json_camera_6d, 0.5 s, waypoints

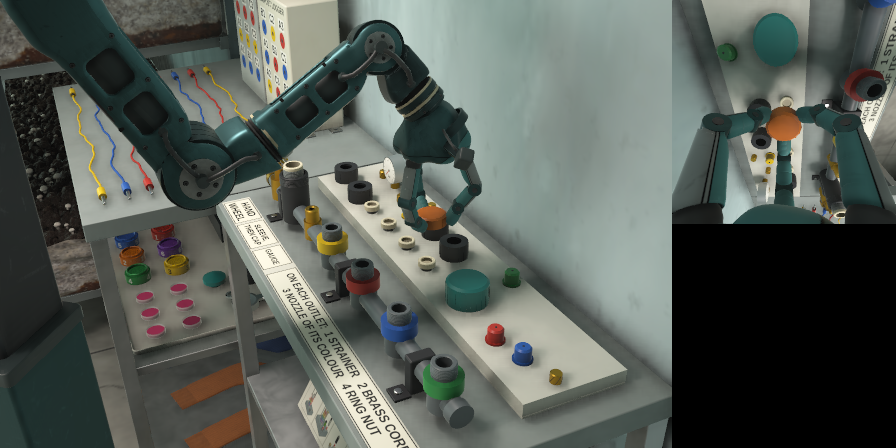R 130 -13 1038, 6 87 48, -98 -4 19, 34, tips 0 -25 151, 21 12 151, -23 13 151. Base. Camera 1468, -5 -87 -48
{"arm": {"position": [0.130, -0.013, 1.038], "rotation": [-0.188, 0.485, -0.854, -0.980, -0.039, 0.193], "gripper": 0.034, "thumb": [0.000, -0.025, 0.151], "index": [0.021, 0.012, 0.151], "middle": [-0.023, 0.013, 0.151]}, "base": [0.000, 0.000, 0.000]}

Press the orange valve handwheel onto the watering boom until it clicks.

{"arm": {"position": [-0.004, -0.101, 1.164], "rotation": [-0.188, 0.484, -0.855, -0.981, -0.047, 0.190], "gripper": 0.019, "thumb": [0.000, -0.003, 0.140], "index": [-0.005, -0.003, 0.135], "middle": [0.004, -0.003, 0.135]}, "base": [0.000, 0.000, 0.001]}
